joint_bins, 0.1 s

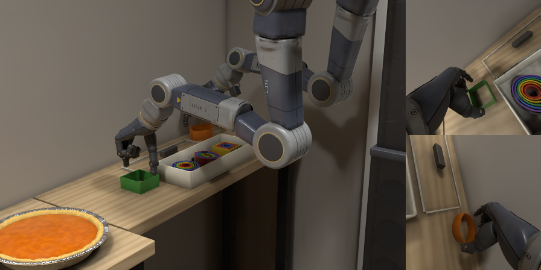R joints 5 20 4 72 17 -54 -60, 586 -233 45, 22 -27 -94, 78 63 0, 54, tips 15 0 125, 15 94 126, 7 44 74, -10 41 66, -21 39 60. L joints -26 2 24 96 0 -61 -1, 476 175 57, 0 0 -100, -100 5 0, 50, tips 15 -2 124, 15 -92 125, 6 -44 74, -10 -40 66, -21 -39 60. Torso joints 744. Base. Camera -519 1290 611, 56 -77 -31, -81 -58 -1

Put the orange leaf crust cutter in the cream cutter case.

128 128 128 125 129 131 127 143 128 128 128 128 128 128 128 128 128 128 128 128 128 128 128 128 128 128 128 128 128 128 135 128 128 128 128 128 128 128 128 128 128 128 128 128 128 128 128 128 128 128
